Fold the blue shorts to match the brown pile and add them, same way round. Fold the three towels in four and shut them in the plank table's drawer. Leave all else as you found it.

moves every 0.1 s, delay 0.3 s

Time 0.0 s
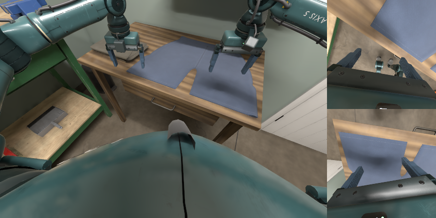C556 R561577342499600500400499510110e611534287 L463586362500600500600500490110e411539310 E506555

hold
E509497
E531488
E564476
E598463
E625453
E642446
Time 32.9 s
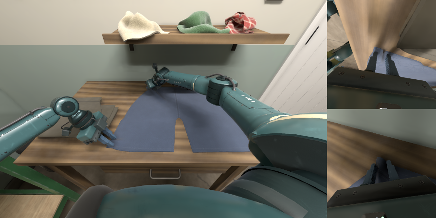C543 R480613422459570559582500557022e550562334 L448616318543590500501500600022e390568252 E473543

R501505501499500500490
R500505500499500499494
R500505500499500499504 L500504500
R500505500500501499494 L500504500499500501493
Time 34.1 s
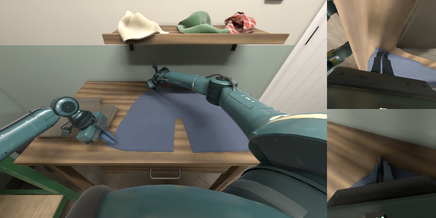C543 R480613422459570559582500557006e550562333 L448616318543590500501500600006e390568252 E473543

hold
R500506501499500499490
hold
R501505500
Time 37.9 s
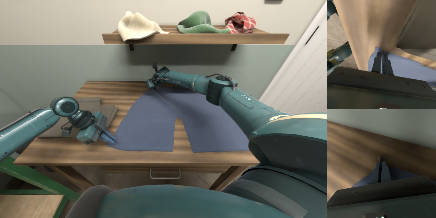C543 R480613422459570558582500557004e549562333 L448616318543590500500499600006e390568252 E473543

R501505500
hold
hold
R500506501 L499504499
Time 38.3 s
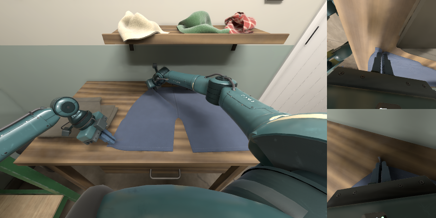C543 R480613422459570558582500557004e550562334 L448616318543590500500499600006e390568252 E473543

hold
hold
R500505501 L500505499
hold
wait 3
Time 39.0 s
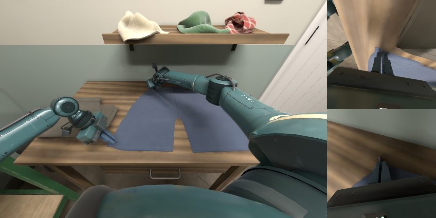C543 R480613422459570558582500557004e549562334 L448616318543590500500499600006e390568252 E473543

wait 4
R500501500500500500500 L502498499499500502500
R500498500501500501500 L504491499499500503500
R501494501502501501500 L507484499499500503495
R501490501502501501500 L508481499499500504500
R501488500503500502500 L510479500499500505500
R502488501503500502500 L512479499500500505500
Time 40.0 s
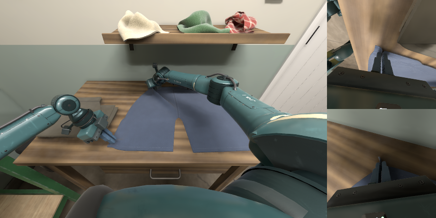C543 R480612421459569559582500557004e551562333 L450611318539592500500500600004e391566253 E473543

R502488501503500502500 L514479499500500505500
R501487500503500502500 L515480500500500506500
R503488500503500502500 L517481500499500507500
R505488500503500502500 L518481500500500507500
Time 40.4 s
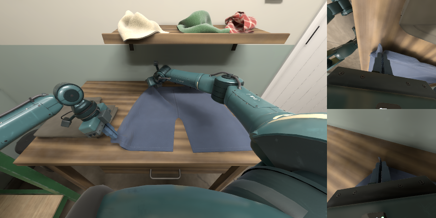C543 R481608421457566561582500557004e555560333 L454603318533594500500500600003e393561258 E473543

R506488500503500502500 L519482500500500507500
R507489500 L520483499500500507500
R507490499502500502500 L521484500500500507500
R507491499502500502500 L521485500500500506500
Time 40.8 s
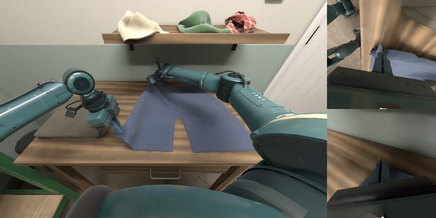C543 R483603421456562564582500557004e560559333 L462595318523597499500501600003e399555265 E473543

R508492499502500501500 L521487500500500506500
R508493499502500501500 L520489499500500505500
R508494499502501501500 L518491500500500505500e516486510
R506495499502500501500 L515493500500500504500
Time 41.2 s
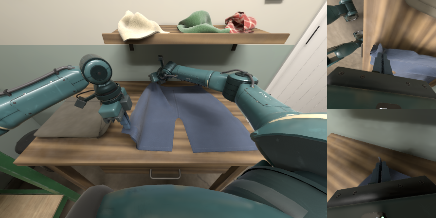C543 R486599420454560566582500557004e564558333 L471589318514599499500501600003e407549271 E473543

R504497500 L509496500
L503499500
hold
hold
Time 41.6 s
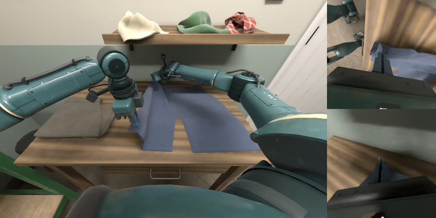C543 R488597420453557567582500557004e568558332 L477586318508600499500501600003e413545275 E473543

hold
hold
hold
hold
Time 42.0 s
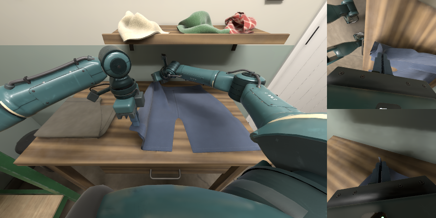C543 R488597420453557567582500557004e568558332 L477586318509600499500501600003e413545275 E473543

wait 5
B499497500
B496492500
B493486500
B491480500
B489475500
B487471501
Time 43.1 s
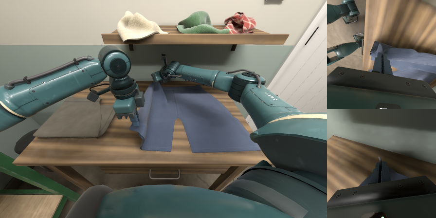C544 R488597420453558567582500557004e569558332 L477586318509600499500501600003e414545275 E473543

B485468501
B484465500
B483463500
B483463500
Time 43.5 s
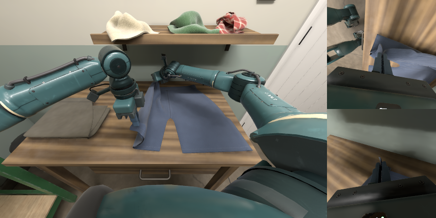C543 R488597420453557567582500557004e570558332 L477586318509600499500501600003e415545275 E473543

B483463501
B484465501
B485467501
B486471500
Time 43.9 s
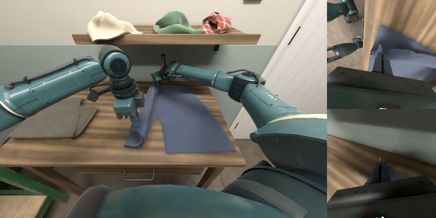C543 R488597420453557567582500557004e570558332 L477586318509600499500501600003e415545275 E473543

B488475500
B490480500
B493484500
B496490500
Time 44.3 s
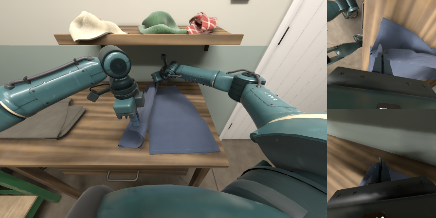C544 R488597420453557567582500557004e569558332 L477586318509600499500501600003e414545275 E473543

hold
hold
hold
hold
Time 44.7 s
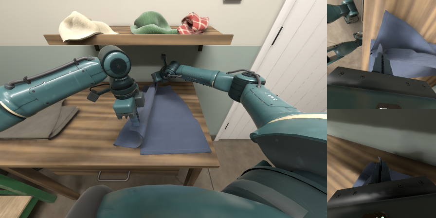C544 R488597420453557567582500557004e568558332 L477586318508600499500501600003e413545275 E473543

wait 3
R499500500
R498500500 B499499500
R496500500 B498497500
R494500500 B497494500
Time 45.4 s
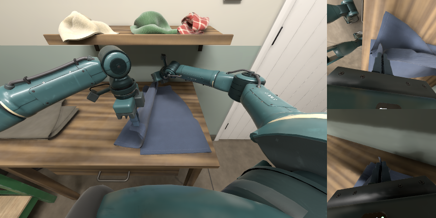C543 R488597420453557567582500557004e568558332 L477586318509600499500501600003e413545275 E473543

R492500501 B496493500
R491500501 B495491500
R488499500 B495490500
R487499500 B494489500
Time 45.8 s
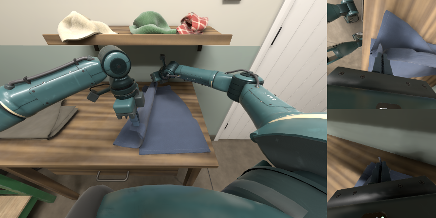C543 R486597420453557567582500557004e566558332 L477586318509600499500501600003e413545275 E473543

R486500501 B493488500
R485499500 B493487500
R485499501 B493486500
R483500501 B492486499
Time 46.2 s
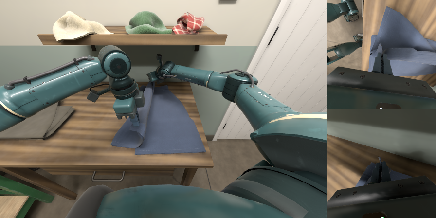C544 R481597420453558567582500557004e562559333 L477586318509600499500501600003e414545275 E473543

R483500501 B492486499
R484500500 B492486500
R484500501 B492486500
R484500501 B492486500
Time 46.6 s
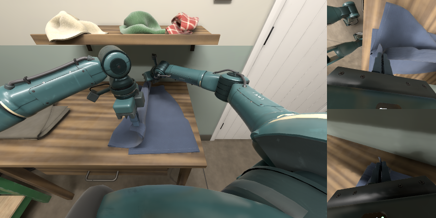C544 R474597420453558567582500557004e555559334 L477586318509600499500501600003e414545275 E473543

R485499500 B493487500
R486500500 B493488500
R487500501 B494489500
R489500501 B495490500
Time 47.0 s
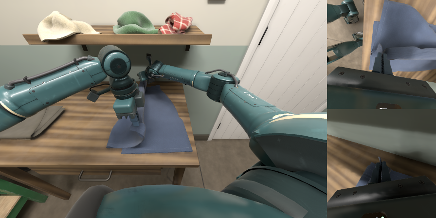C543 R468597421453558567582500557004e548559334 L477586318509600499500501600003e414545275 E473543

R491500501 B496492500
R492500501 B496494500
R494499501 B497495500
hold
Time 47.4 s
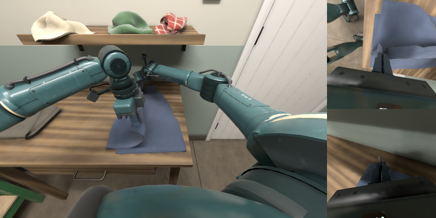C543 R462597421453558567582500557004e543559333 L477586318508600499500501600003e413545275 E473543

B499499500
R499500500
hold
R500500501
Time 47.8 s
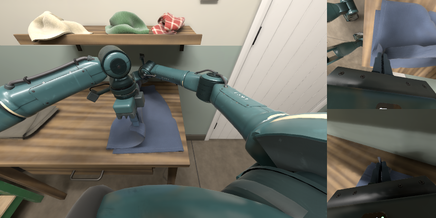C544 R460597421453558567582500557004e541559333 L477586318508600499500501600003e413545275 E473543

hold
hold
hold
R500500500 L500500500
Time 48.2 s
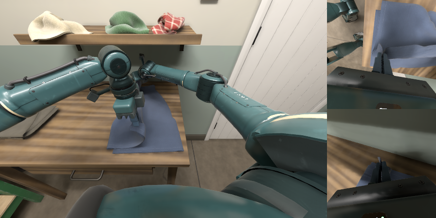C543 R460597421453558567582500557004e541559333 L477586318509600499500501600003e413545275 E473543

E507501
E528505
E554509
E571511
E565510
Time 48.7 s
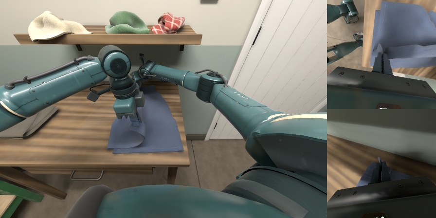C544 R463597421454558568583500556004e542559333 L478586318509600499501501600003e414545276 E474543

E542506
hold
hold
hold
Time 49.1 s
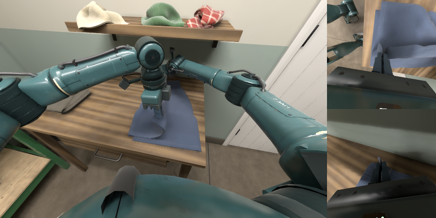C546 R518596425475558578595500531004e570558318 L504585322508600497529501596003e431544299 E490546

hold
hold
hold
R502502500 L506502497501501502500
R504504499499501500500 L512504494502502504500
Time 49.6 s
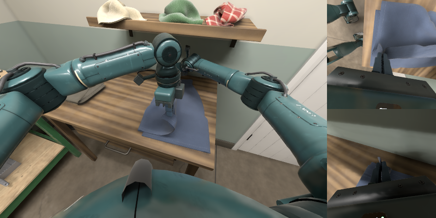C546 R523596424477558578596500529004e572558316 L507585322508600497531501595003e432544301 E491546

R506506498499502500500 L517506492502502505500
R506507497499502499500 L518507491502502505500
R506509497498502499500 L519510491502503506500
R508509497498502500500 L519512491503503507500
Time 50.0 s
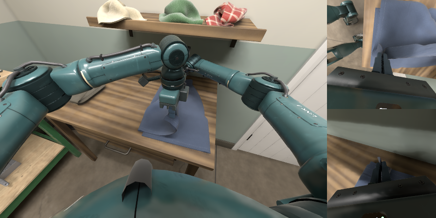C546 R524597424478558578596500528004e573558316 L511587320503600499533500594003e438543301 E491546

R509509498498503500500 L519514491503503507500
R509509497498503499500 L518515491503504506500
R507509497498502499500 L516518491502504506500
R507509498499502499500 L514519492502503505500
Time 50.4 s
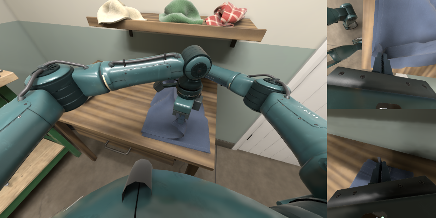C546 R528601422480561577597500525004e575559315 L519592316492600504538499593003e449543302 E491546

R507509498499503500500 L513520492501503505500
R507508498499503500500 L511520493501503504500
R507507499499502500500 L509519494501503504500
R506506499499501499500 L507516495501503503500
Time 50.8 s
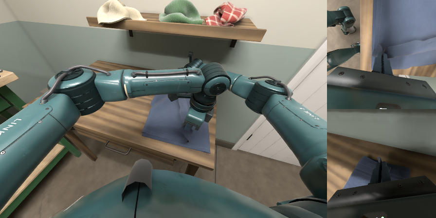C546 R530604421483563576597500522004e576561315 L524599314486599507541499591004e458545300 E491546

L504510496
R501501501500501500500 L502504497
R500500501
hold
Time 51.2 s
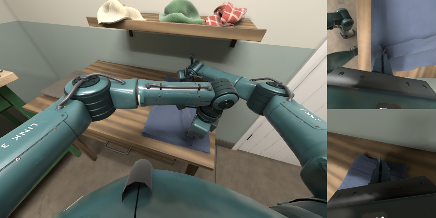C546 R532606420484564575598500521004e577561314 L527606313482598510544499590004e463548299 E491546

hold
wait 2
R506502500500500500531
R512503498500500500539
R515503495
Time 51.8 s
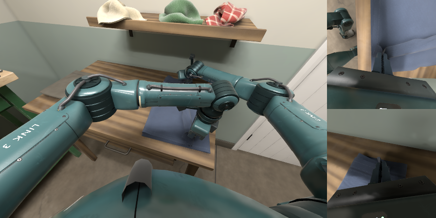C546 R532606420484564575598500520004e577561314 L527606313482598510544499590004e463548299 E491546

R514500494500500500532
R514498494
R514496493500500500521
R514496492
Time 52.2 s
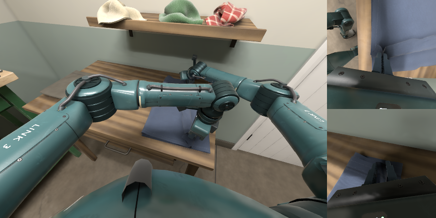C546 R537607418484564575598500520034e582562312 L527606312482598509545500589003e463548299 E491546

R513496492
R513497493
R513496492
R512496491
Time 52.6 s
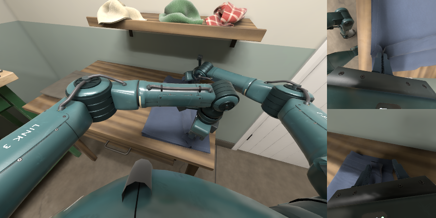C546 R543606416484564575598500520059e589561310 L527606312482598509545500589003e463548299 E491546

R511496491
R511496491
R511495490
R511495489
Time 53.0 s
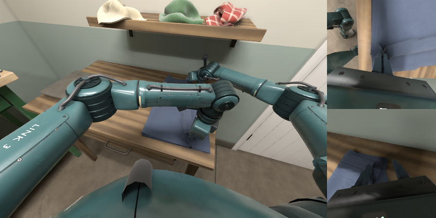C546 R548604412484564575598500520059e595560307 L527606312482598509545500589003e463548299 E491546

R510495489
R510495489
R510494489
R510494488
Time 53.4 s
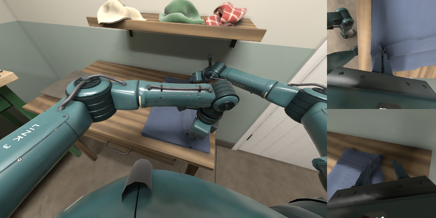C546 R553602407484564575598500520059e602559303 L527606312482598509545500589003e463548299 E491546

R508494488
R505497492
hold
hold
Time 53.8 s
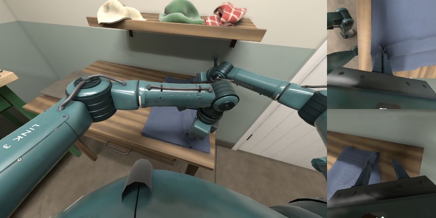C546 R557600402484564575598500520059e607558299 L527606312482598509545500589003e463548299 E491546

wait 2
L499500500 B500500499
L498500500500499500500 B500500497
L497500501 B500500495
L496500501500499500500 B500500494
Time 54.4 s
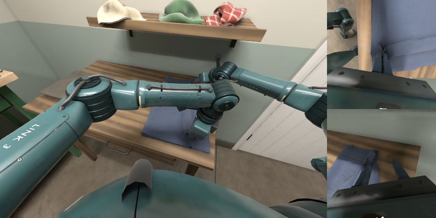C546 R557599401484564575598500521059e608558298 L527606312482598509545500589003e463548299 E491546

L494500501500498500500 B501500492
L493500501 B501500490
L492500502500497500500 B501500488
L491500501500497500500e493496502 B500500486
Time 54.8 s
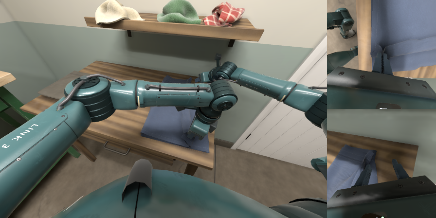C546 R557599401484564575598500521059e608558298 L526606312482598509543500590003e462548300 E491546

L490500501500497500500 B500500485
R500500500 L490500502500497500500 B501500483
L488500502500496500500 B501500482
L487500501500496501500 B501500481
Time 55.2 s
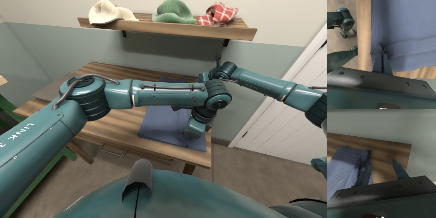C546 R557599401484564575598500521059e608558298 L522606313481598508540500592003e458547301 E491546

L487499501500496501500 B501500480
L486500501500496500500 B501500478
L485500501500495500500 B501500477
L485500501500495500500 B501500477
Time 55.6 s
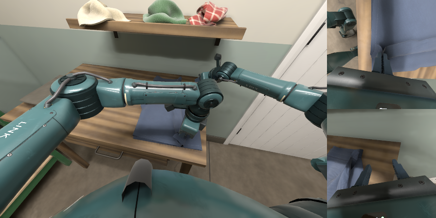C546 R557599401484564575598500521059e608558298 L517606314480598507535500594003e454548302 E491546

L485500501500495500500 B501500476
L484500500500495500500 B501500476
L483500500500495500500 B501500475
L483500499500495500500 B502500475
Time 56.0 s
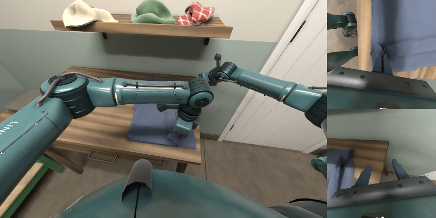C546 R557599401484564575598500521059e608558298 L511606314480598506528500596003e448548302 E491546

L484500499499495500500 B502500475
L484500499499495500500 B501500475
L484500499500495500500 B501500476
L485500498500495500500 B501500476
